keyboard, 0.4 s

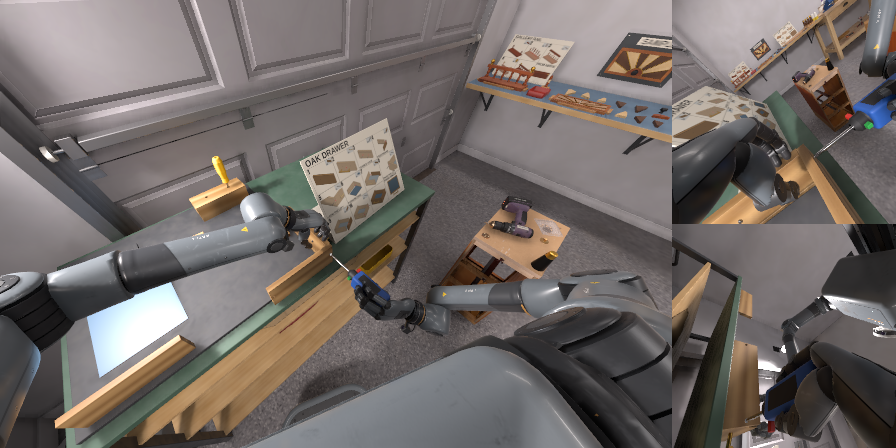R 77 595 283, -70 -7 71, -58 -54 -62, 36, tips 6 18 122, 25 66 124, 6 75 125, -14 66 121. L -61 537 411, 8 100 5, -77 10 -64, 31, tips 17 -23 123, 26 -71 125, 6 -70 124, -15 -70 121. Base. Camera 635, 0 75 66, 100 0 0

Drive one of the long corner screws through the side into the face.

R> x15 thumb -1 0 0 L> a4 r1 s2 z4 index 0 1 0
